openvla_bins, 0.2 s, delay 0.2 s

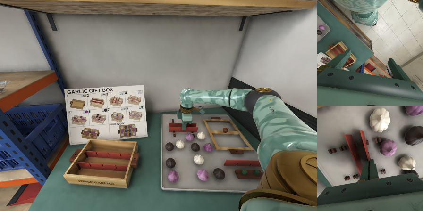R 149 131 719, 1 85 53, -3 53 -85, 2. L -260 110 42, 0 85 53, -76 34 -55, 110. Base. Head -40 32. Camera 533, 0 -85 -53

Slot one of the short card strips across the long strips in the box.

127 113 119 128 129 128 0 128 128 128 128 128 128 255 128 128 128 128 128
